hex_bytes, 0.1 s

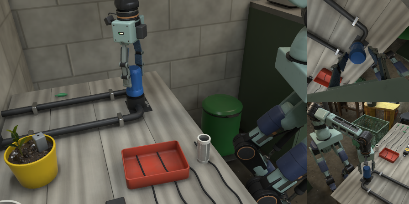R -81 378 812, 1 100 1, 40 -1 92, 76. Base. Camera 497, -2 51 86, 100 5 0

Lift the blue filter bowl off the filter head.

80080080081B8087FFBCD800800800
